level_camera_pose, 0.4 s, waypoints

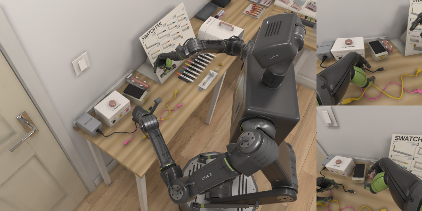R 12 935 910, -41 80 -45, -74 0 67, 17, tips 15 24 124, 15 69 126, 6 43 74, -10 40 66, -22 39 60. L -46 1049 746, 32 80 51, 85 -1 -53, 17, tips 15 -24 124, 15 -69 125, 6 -44 74, -10 -40 66, -21 -39 59. Base. Camera 1119, 1 80 60, 100 -1 0
R503734477459580455426500567017t500500500i500500500m500500500r500500500l500500500 L489762437532580551585499447017t500500500i500500500m500500500r500500500l500500500 B500500500

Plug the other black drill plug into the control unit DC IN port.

Ri500499500 L489764440534580550583499444017i499500500m500500499r500500499 B500499500
